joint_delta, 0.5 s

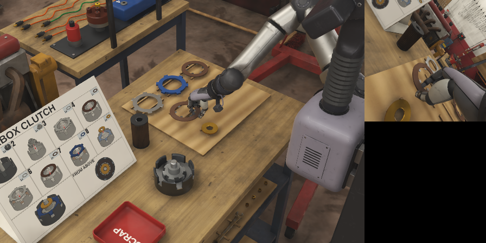R joints 125 33 36 121 46 42 -80, 491 -68 910, 5 0 -100, 98 18 5, 4, tips 13 28 104, 13 52 105, 5 38 53, -8 36 47. Torso joints 773. Base. Camera -187 890 1938, 45 -59 -67, -79 -61 0

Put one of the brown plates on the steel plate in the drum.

R543405584562526431430496t501513496i502488496m500500500r500500500 B500500500
